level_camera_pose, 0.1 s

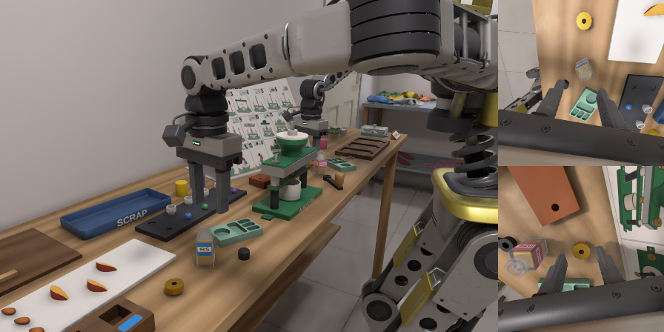R 194 332 1144, 0 100 -1, -58 1 82, 45. L -66 251 583, 0 100 0, -75 0 66, 51. Base. Camera 1193, 0 31 95, 100 0 0
R549583536500600499442501582045 L484563396500600500425500566051 B500500500

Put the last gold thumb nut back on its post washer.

L476568384500600500411500546046
